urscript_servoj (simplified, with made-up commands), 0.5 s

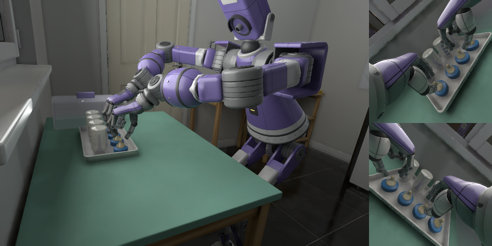R joints 133 56 -121 111 -143 41 -105, 586 -197 856, 18 3 -98, 97 18 18, 25, tips 15 27 125, 24 67 125, 6 67 126, -10 40 66. L joints 115 21 -97 96 40 -55 64, 592 -59 853, 17 -4 -99, -87 46 -17, 26, tips 15 -26 124, 24 -67 125, 7 -67 126, -10 -40 66. Torso joints 355. Base. Camera 750 677 1142, -46 -83 -30, -88 47 7
right: servoj([2.3175, 0.9710, -2.1155, 1.9416, -2.4914, 0.7156, -1.8272])
right: rq_move(189)
right: set_thumb([0.015, 0.027, 0.125])
right: set_index([0.024, 0.067, 0.125])
right: set_middle([0.006, 0.067, 0.126])
right: set_ring([-0.010, 0.040, 0.066])
left: servoj([1.9999, 0.3721, -1.6952, 1.6763, 0.6910, -0.9686, 1.1188])
left: rq_move(187)
left: set_thumb([0.015, -0.026, 0.124])
left: set_index([0.024, -0.067, 0.125])
left: set_middle([0.007, -0.067, 0.126])
left: set_ring([-0.010, -0.040, 0.066])
set_torso([0.355])
set_base([0.000, 0.000, 0.0000])

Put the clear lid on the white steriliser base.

right: servoj([2.4663, 0.9976, -2.0956, 2.0075, -2.3483, 0.9393, -1.7063])
right: rq_move(176)
right: set_thumb([0.015, 0.024, 0.124])
right: set_index([0.024, 0.068, 0.125])
right: set_middle([0.006, 0.069, 0.126])
left: servoj([2.0616, 0.5522, -1.6927, 1.8660, 0.7199, -0.9500, 1.1025])
left: rq_move(174)
left: set_thumb([0.015, -0.024, 0.124])
left: set_index([0.024, -0.069, 0.125])
left: set_middle([0.007, -0.070, 0.125])
left: set_ring([-0.010, -0.041, 0.065])
